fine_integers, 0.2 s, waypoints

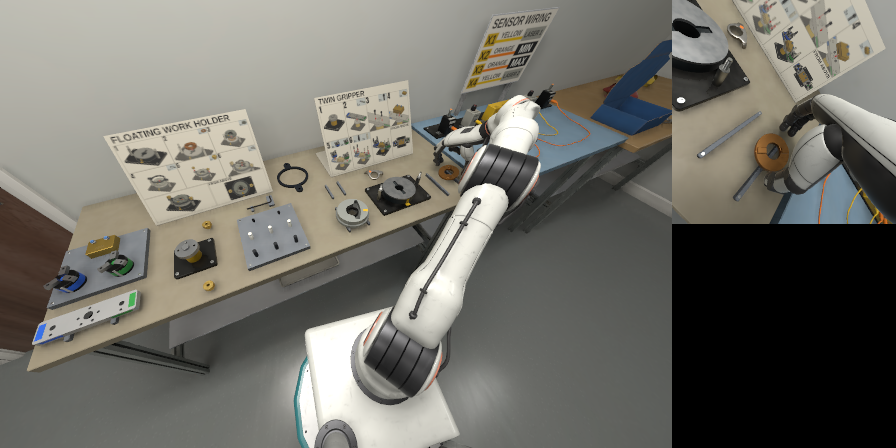R 637 -513 900, 4 -23 -97, 90 44 -7, 88, tips 22 12 177, 33 121 178, 9 121 178, -14 57 94, -30 55 85. Base. Camera 15 135 1478, 60 -15 -78, -24 -97 0
63684,-51322,89978,15613,25291,-2702,8827,2158,1158,17673,3348,12103,17798,862,12127,17770,-1407,5695,9367,-3040,5544,8462,0,0,0

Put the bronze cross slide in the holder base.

63732,-51206,89433,15637,25262,-2721,8862,2169,1143,17672,3350,12071,17804,860,12147,17773,-1418,5779,9353,-2948,5546,8463,0,0,0
